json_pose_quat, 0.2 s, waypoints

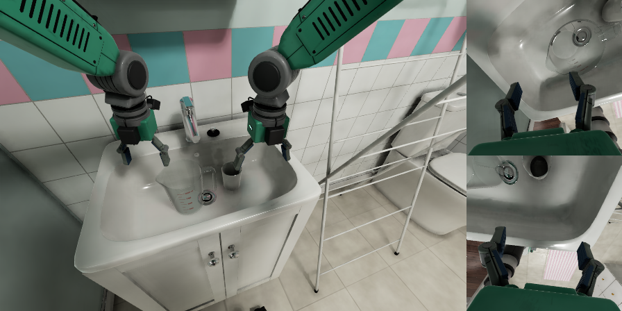R 431 -177 221, -1 0 -100, 0 -100 0, 111. L 513 102 219, 4 8 -100, -22 -97 -8, 81. Base. Head -15 41. Camera 124 -22 543, 72 -19 -66, -25 -97 0
{"right": {"position": [0.431, -0.177, 0.221], "rotation": [0.001, -1.000, -0.001, 0.004], "gripper": 0.111}, "left": {"position": [0.513, 0.102, 0.219], "rotation": [0.039, -0.993, 0.110, -0.013], "gripper": 0.081}, "base": [0.000, 0.000, 0.000], "head": [-0.256, 0.723]}

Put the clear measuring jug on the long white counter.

{"right": {"position": [0.474, -0.187, 0.209], "rotation": [-0.001, -1.000, -0.001, 0.000], "gripper": 0.107}, "left": {"position": [0.500, 0.059, 0.203], "rotation": [0.060, -0.982, 0.179, -0.019], "gripper": 0.069}}
